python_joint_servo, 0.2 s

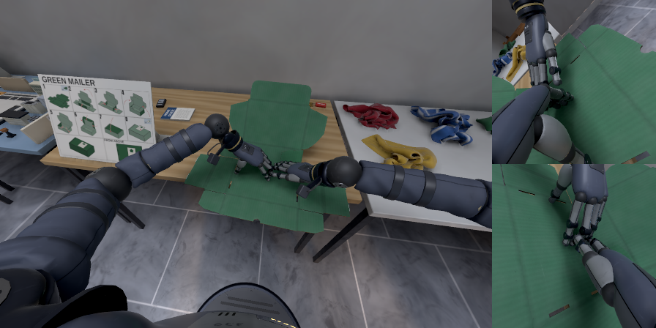R joints 78 48 -97 118 51 -50 42, 483 -99 786, 0 0 -100, 77 64 0, 29, tips 56 104 74, 26 143 97, 5 154 102, -18 145 97, -39 121 88. L joints 57 30 -61 90 88 -70 -49, 520 44 795, 6 -4 -100, 9 99 -4, 96, tips 15 13 123, 21 -106 124, 4 -107 126, -12 -106 121, -28 -104 102. Torso joints 592. Base. Head 8 49. Camera 124 11 1301, 65 9 -75, 14 -99 0
right.servo_j([1.354, 0.845, -1.689, 2.056, 0.884, -0.870, 0.739])
right.gripper.move(0.029)
right.move_thumb(0.056, 0.104, 0.074)
right.move_index(0.026, 0.143, 0.097)
right.move_middle(0.005, 0.154, 0.102)
right.move_ring(-0.018, 0.145, 0.097)
right.move_little(-0.039, 0.121, 0.088)
left.servo_j([0.997, 0.529, -1.059, 1.566, 1.533, -1.227, -0.860])
left.gripper.move(0.096)
left.move_thumb(0.015, 0.013, 0.123)
left.move_index(0.021, -0.106, 0.124)
left.move_middle(0.004, -0.107, 0.126)
left.move_ring(-0.012, -0.106, 0.121)
left.move_little(-0.028, -0.104, 0.102)
torso.move(0.592)
base.move(0.000, 0.000, 0.000)
head.move(0.141, 0.851)

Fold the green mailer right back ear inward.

right.servo_j([1.364, 0.901, -1.705, 2.072, 0.936, -0.820, 0.639])
right.gripper.move(0.030)
right.move_thumb(0.055, 0.104, 0.074)
right.move_index(0.028, 0.144, 0.096)
right.move_middle(0.005, 0.154, 0.101)
right.move_little(-0.040, 0.124, 0.084)
left.servo_j([0.988, 0.520, -1.072, 1.545, 1.525, -1.225, -0.867])
left.gripper.move(0.089)
left.move_thumb(0.017, 0.007, 0.125)
left.move_middle(0.004, -0.108, 0.126)
left.move_ring(-0.012, -0.106, 0.122)
head.move(0.138, 0.851)
